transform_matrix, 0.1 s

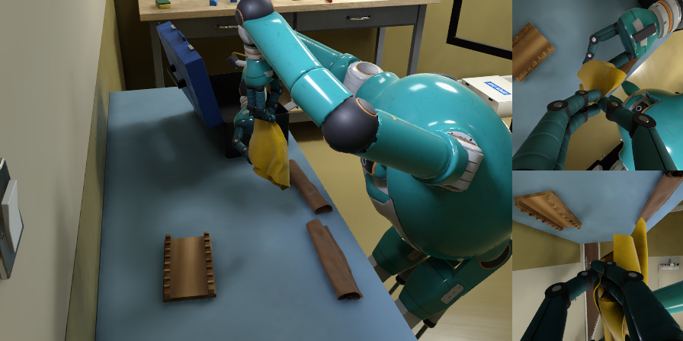R 468 10 188, 21 92 -34, -97 23 0, 0, tips 0 -4 145, 12 -1 146, -12 3 147. L 438 47 306, -15 -14 -98, -73 -65 20, 0, tips 0 9 144, 12 -3 146, -12 -3 145. Base. Camera 688 1076 788, -18 -84 -51, -98 21 0
right matrix: -0.072 -0.974 0.213 0.468 -0.334 0.225 0.915 0.010 -0.940 -0.005 -0.342 0.188; gripper: 0.000; thumb: 0.000 -0.004 0.145; index: 0.012 -0.001 0.146; middle: -0.012 0.003 0.147
left matrix: 0.669 -0.728 -0.150 0.438 -0.743 -0.654 -0.139 0.047 0.003 0.204 -0.979 0.306; gripper: 0.000; thumb: 0.000 0.009 0.144; index: 0.012 -0.003 0.146; middle: -0.012 -0.003 0.145
base: 0.000 0.000 0.000

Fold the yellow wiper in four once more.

right thumb: 0.000 0.017 0.133; index: 0.012 -0.016 0.137; middle: -0.012 -0.016 0.137
left thumb: 0.000 -0.009 0.135; index: 0.012 0.012 0.138; middle: -0.012 0.010 0.138
